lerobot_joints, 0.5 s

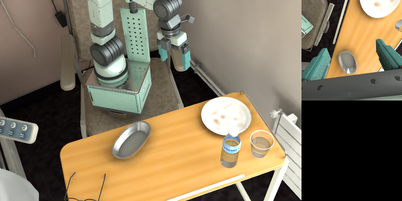R joints -66 0 0 96 -2 77 90, 166 323 287, 8 11 -99, 41 90 13, 94. Camera 1100 561 1196, -61 -23 -76, -27 96 -7
{"j1.pos": -65.7, "j2.pos": -0.5, "j3.pos": 0.2, "j4.pos": 95.9, "j5.pos": -1.8, "j6.pos": 76.9, "j7.pos": 90.5, "grip.pos": 100}

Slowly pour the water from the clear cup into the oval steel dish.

{"j1.pos": -66.9, "j2.pos": 3.8, "j3.pos": 4.8, "j4.pos": 97.4, "j5.pos": -11.5, "j6.pos": 62.0, "j7.pos": 43.8, "grip.pos": 100}
